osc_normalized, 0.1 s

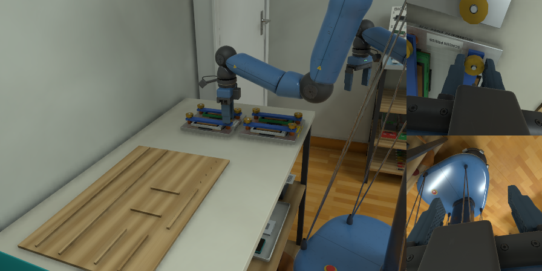R 243 -261 81, 0 0 -100, -26 -97 0, 94. L 474 280 59, 0 0 -100, -41 91 0, 29. Base. Camera -324 1152 567, 66 -61 -44, -70 -71 -6

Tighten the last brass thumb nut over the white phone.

[0.000, 0.000, 0.000, 0.000, 0.000, 0.000, -1.00, 0.001, 0.000, -0.003, 0.000, 0.000, 0.000, 0.07, 0.000, 0.000, 0.000]
